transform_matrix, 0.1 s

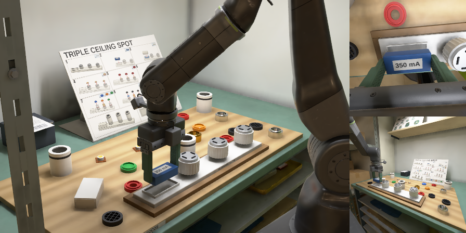R 394 187 88, 0 0 -100, 10 -100 0, 79. Base. Camera -293 792 574, 68 -64 -36, -68 -73 1
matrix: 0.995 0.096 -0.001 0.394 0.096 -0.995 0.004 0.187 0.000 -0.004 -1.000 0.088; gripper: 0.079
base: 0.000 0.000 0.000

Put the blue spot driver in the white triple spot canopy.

matrix: 0.995 0.096 0.000 0.395 0.096 -0.995 0.004 0.187 0.000 -0.004 -1.000 0.077; gripper: 0.068
